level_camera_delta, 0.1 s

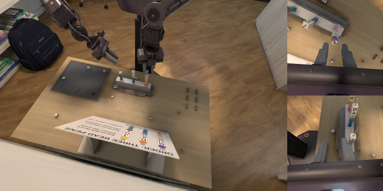R -125 558 551, 72 69 -10, -11 -2 -99, 28. L 52 524 457, -1 100 1, 99 0 15, 28. Base. Camera 786, 5 86 50, 100 -5 0

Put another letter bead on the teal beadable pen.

R518501524499478515500 L513490472505481502500 B500500500
